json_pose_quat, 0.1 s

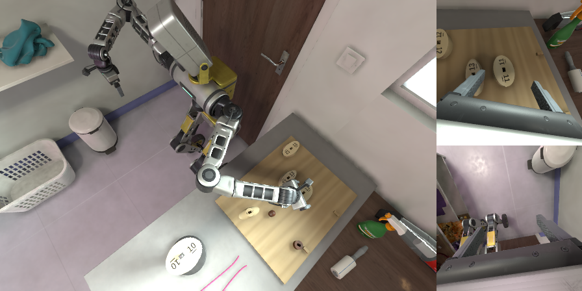R 327 -332 962, 0 0 -100, 0 -100 0, 110. L -9 657 925, -65 28 -71, 40 91 -1, 99. Base. Camera 477 542 1827, -35 -30 -89, -75 66 8
{"right": {"position": [0.327, -0.332, 0.962], "rotation": [0.001, -1.000, 0.000, 0.000], "gripper": 0.110}, "left": {"position": [-0.009, 0.657, 0.925], "rotation": [0.375, -0.192, -0.904, -0.075], "gripper": 0.099}, "base": [0.000, 0.000, 0.000]}

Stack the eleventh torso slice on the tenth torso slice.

{"right": {"rotation": [0.000, -1.000, 0.000, 0.000]}, "left": {"position": [-0.050, 0.666, 0.904], "rotation": [0.381, -0.073, -0.921, -0.031], "gripper": 0.096}}
